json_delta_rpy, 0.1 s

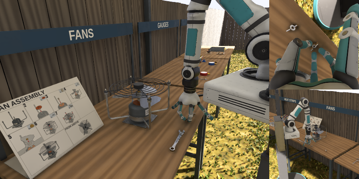R 338 73 28, 0 0 -100, -26 97 0, 29, tips 0 -22 147, 109 -35 132, 13 18 147, -13 18 146, -112 -36 130. Base. Camera -226 779 526, 78 -51 -35, -57 -82 -6

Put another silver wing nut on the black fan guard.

{"arm": {"position": {"x": 0.5, "y": 0.0, "z": -2.6}, "grip": 0.13, "thumb": {"thumb_x": 0.0, "thumb_y": 4.0, "thumb_z": 0.0}, "middle": {"middle_x": -3.0, "middle_y": -3.0, "middle_z": 0.0}, "ring": {"ring_x": 2.0, "ring_y": -3.0, "ring_z": 0.0}}}
